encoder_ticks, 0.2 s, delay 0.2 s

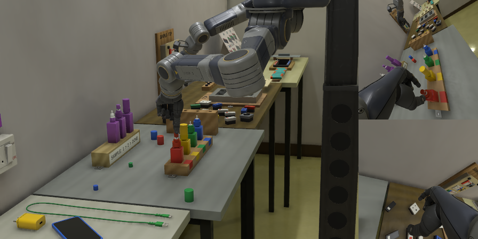R joints 63 99 -111 95 58 -53 78, 539 -371 171, 0 0 -100, 88 -48 0, 47, tips 15 4 124, 15 89 125, 6 43 74, -10 40 66, -22 39 60. L joints 82 76 -103 116 93 -53 -37, 368 200 143, 0 0 -100, -42 91 0, 12, tips 15 -28 125, 15 -66 126, 7 -43 74, -9 -41 66, -22 -39 59. Torso joints 598. Base. Camera -116 1641 576, 30 -92 -26, -95 -30 -4
2770,3172,785,3134,2709,1443,2931,47,15,4,124,15,89,125,6,43,74,-10,40,66,-22,39,60,2982,2915,878,3366,3111,1443,1628,12,15,-28,125,15,-66,126,7,-43,74,-9,-41,66,-22,-39,59,598,0,0,2048

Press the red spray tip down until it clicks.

2770,3172,785,3134,2709,1443,2931,47,15,5,124,15,89,125,6,43,75,-10,40,66,-21,39,60,2981,2920,888,3369,3118,1436,1632,11,15,-28,124,15,-66,126,6,-43,73,-9,-41,66,-21,-39,59,598,0,0,2048
